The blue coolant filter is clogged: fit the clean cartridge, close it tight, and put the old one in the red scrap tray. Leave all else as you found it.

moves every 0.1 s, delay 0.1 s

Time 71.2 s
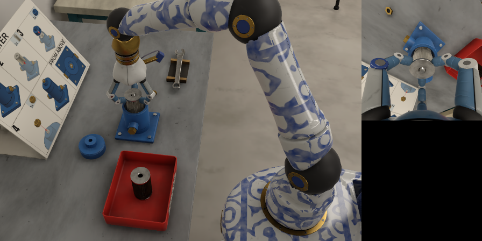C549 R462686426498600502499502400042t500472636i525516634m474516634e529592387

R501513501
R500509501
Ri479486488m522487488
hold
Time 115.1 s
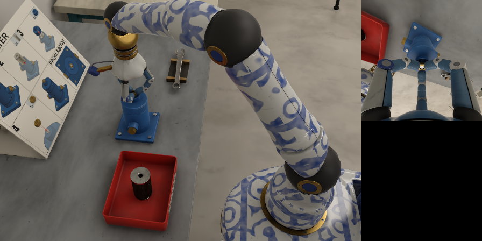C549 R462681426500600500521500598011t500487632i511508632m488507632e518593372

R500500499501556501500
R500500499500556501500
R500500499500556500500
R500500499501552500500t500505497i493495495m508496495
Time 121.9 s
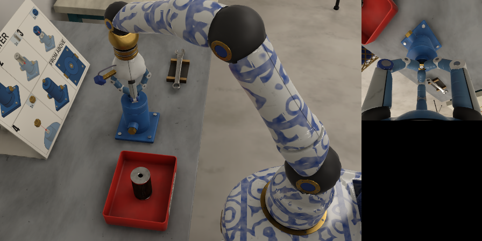C549 R462681426500600500489500599011t500486632i512507632m488507632e520592374

R500499499500557501500
R500499499500557501500
R500499499501556500500
R500499499501556500500t500506496i491493493m510494492
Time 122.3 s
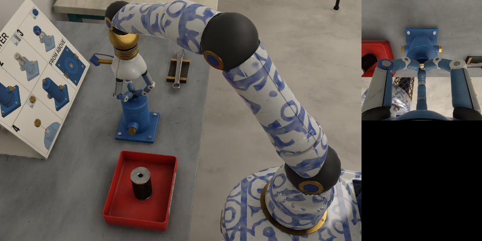C549 R462681426500600500569501572011t500487632i512507632m488507632e517593370

R500499499501556501500
R500499499501552501500t500505497i493495494m508496494
R500499499500532500500t500502499i497499498m502498498e497502497
R500500500500511500500t500500499i498501499m498499500
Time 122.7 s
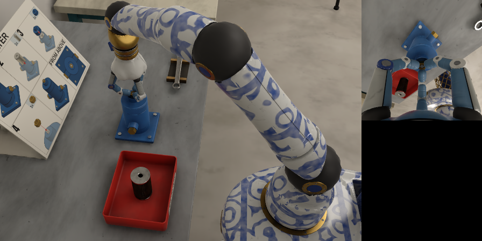C549 R462681426499600500600501497013t500486633i515506633m489508632e513595366

R500500500500502500500t500499499i498502499m497499500
Rt500498499i499503499m497500500
Rt500497500i500503499m497502500
Rt500496500i502503499m496502500
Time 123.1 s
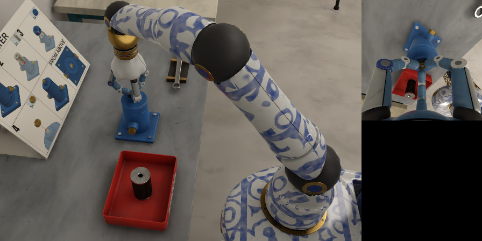C549 R462681426500600500599500487015t500485632i515507633m487507632e513595366

Ri503503500
hold
Ri501500501
Rt500499501m499501501
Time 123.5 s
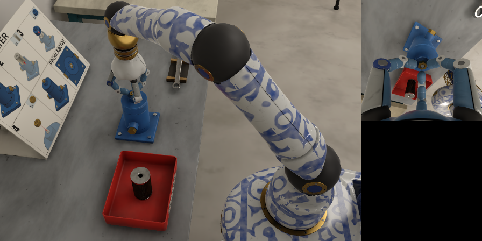C549 R462681426500600500599500487022t500481632i517510632m484509632e513595366

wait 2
R500494500t500494500i505503500m495503500
R501489501t500492500i507504500m493504500
R503485505
R506484513
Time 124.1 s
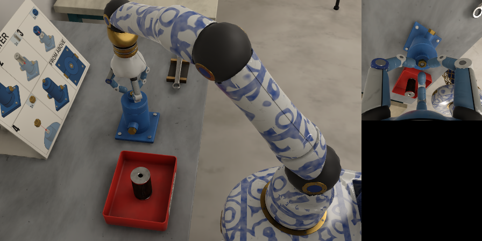C549 R462680426500600500599500487028t500477633i519511633m481511633e514594366

R512491525
R517500536500499499500
R521504546500498499500
R525504554500498500500
